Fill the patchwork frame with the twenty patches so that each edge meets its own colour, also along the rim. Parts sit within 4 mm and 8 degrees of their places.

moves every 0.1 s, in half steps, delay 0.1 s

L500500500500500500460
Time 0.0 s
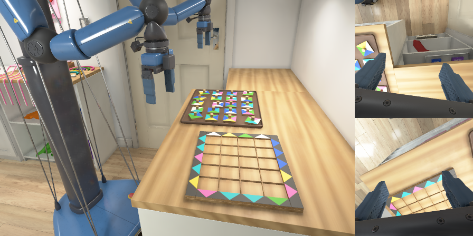C527 R487564406500600500549500587094e410523409 L538557580500600500549500587094e474513534

R492498498 L500500493500502500460
R480498494 L503502482500504500460
R461496487 L508504464500508500460
R441494481 L511506446500512500462
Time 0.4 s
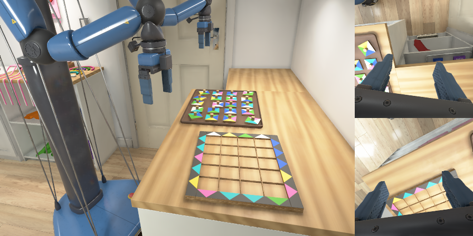C527 R485564405500600500549500587094e408524409 L538557578500600500550500586072e474513533

R419492473 L514508425500516500500
R400492466 L518510408500520500500
R391494462 L517510411500520500500
R390498465 L514510425500516500500
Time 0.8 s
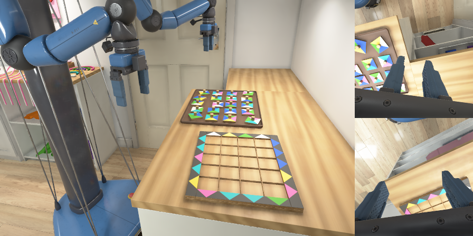C527 R465562399500600500549500587094e392527409 L542559560500600501562500578034e472516525

R390500465 L512506448499512498500
R390496465 L507504467499508498500
R390488465 L504502483
R390484465
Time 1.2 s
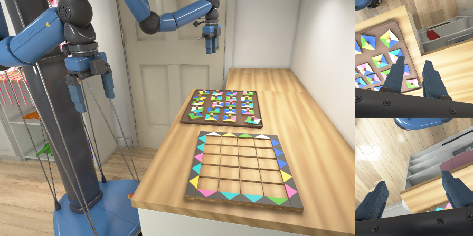C527 R441561391501600500549499587094e371527413 L544561549500600501568499573034e471518520

R401484468
R419486473
R442492480
R464496487
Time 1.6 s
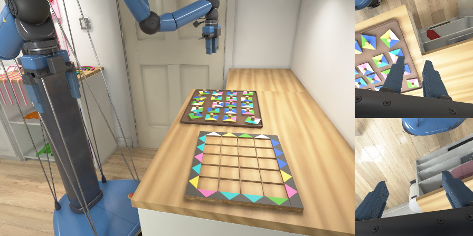C527 R420557385501600500549499587094e357523425 L544561549500600500568499573034e471518520

R481498493
hold
L500500500
hold
hold
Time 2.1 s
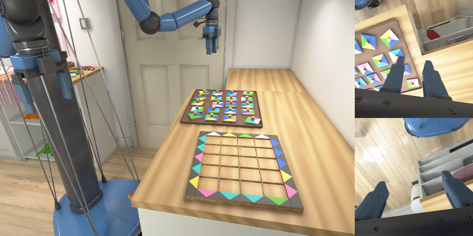C527 R417557383500600500549500587094e356522429 L544561549500600500568499573034e471518520

B502498500
B507494500
B515488500
B522483500
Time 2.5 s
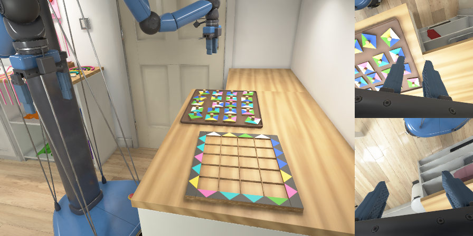C527 R417557382500600500549500587094e356522428 L545561547501600500568500573034e472518518

B528478501
B533474501
B536472500
B536471500
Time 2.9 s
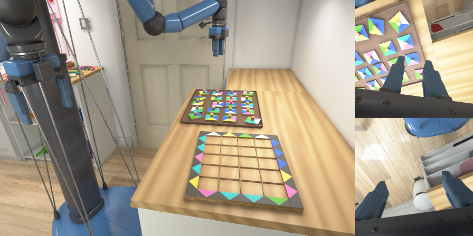C527 R423557368500600500549500587094e362522414 L550561534501600500568500573034e477518504

B535472501
B533473501
B530476500
B525480500
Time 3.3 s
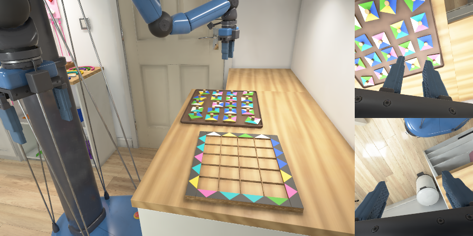C527 R431557349500600500549500587094e370522395 L558561515500600501568499573034e485518486

B520485500
B513490500
B506495500
hold
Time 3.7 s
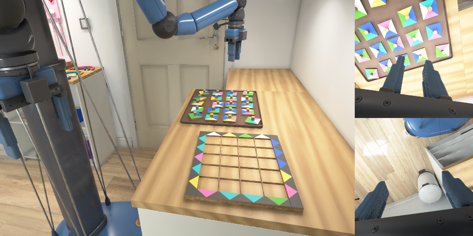C527 R436557337500600500549500587094e375522384 L563561503500600501568499573034e490518475

hold
hold
hold
hold
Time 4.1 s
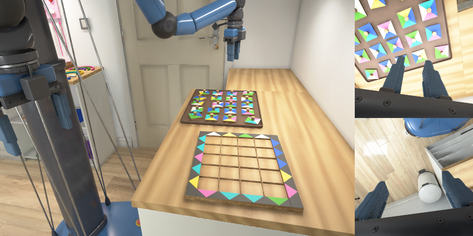C527 R435557339500600500549500587094e375522384 L562561505501600500568500573034e490518475

hold
R500506500 L500504500
R498516501e500516500 L498516501e500516500
R498528501e502534499 L497530502e500534500
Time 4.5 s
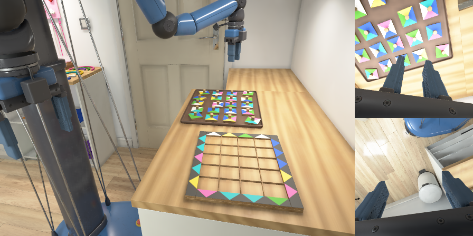C527 R436558338500600500549500587094e375522384 L563562504500600501568499573034e490518474

R499538503e500542500 L498540501e500542500
R500548500e498540501 L503548501e500542500
R502552499e498540501 L502552499e500542500
R502544499e500540500 L499544498e500542500
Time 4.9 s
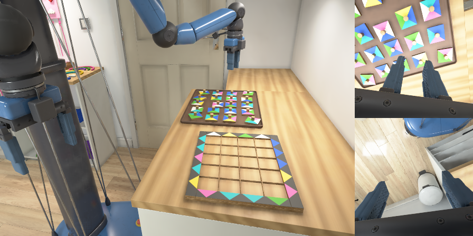C527 R436568338500600500549500587094e374530384 L563572504500600500568499573034e490526474

R500538500e500540500 L500538500e500540500
R498538501e500540500 L500536500e500540500
R498538501e500540500 L498538501e500540500
R500540500e500540500 L500540500e500540500
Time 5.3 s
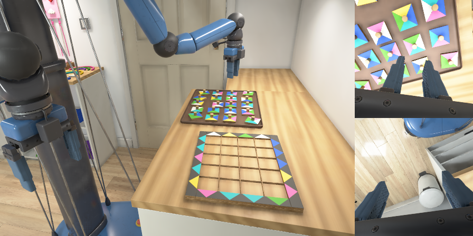C527 R436577338500600500549500587094e374539384 L563581504500600500568499573034e490536474

R500538500e500540500 L500538500e500540500
R500538500e502540499 L500538500e500540500
R500540500e500540500 L500540500e500540500
R500540500e500540500 L500540500e500540500
